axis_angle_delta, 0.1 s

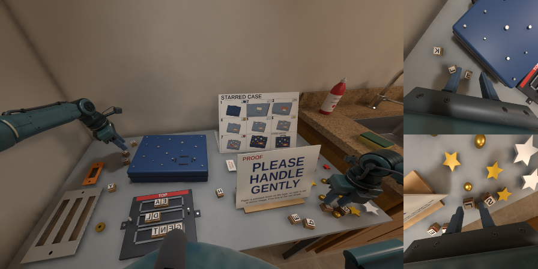R 279 -512 55, 0 -1 -100, -32 -95 1, 35. L 635 262 118, 12 -30 -95, -91 -41 1, 42. Base. Camera 114 -14 550, 77 -12 -62, -16 -99 0

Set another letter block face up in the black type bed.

right position: 0.0 0.0 0.0
left position: 3.1 2.1 -2.1; rotation: -0.11 -0.08 0.99 20.2
base: 0.0 0.0 0.0
